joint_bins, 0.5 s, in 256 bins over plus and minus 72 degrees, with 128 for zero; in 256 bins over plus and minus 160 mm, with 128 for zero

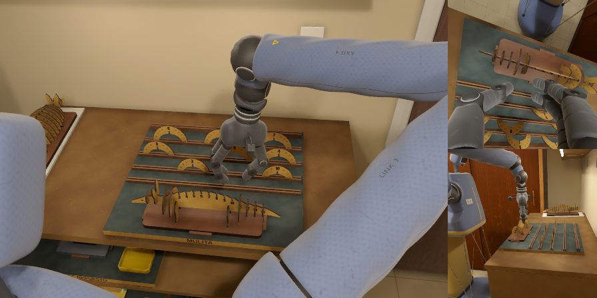R joints 130 45 -120 122 -67 27 64, 630 -196 154, -4 15 -99, -23 96 16, 36, tips 0 -30 177, 15 30 179, -15 29 178. Torso joints 588. Base. Camera -147 -307 905, 75 13 -65, 14 -99 -4

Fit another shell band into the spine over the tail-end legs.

132 120 114 109 124 135 38 21 128 134 127 128 121 127 128 121 127 128 128 128 128
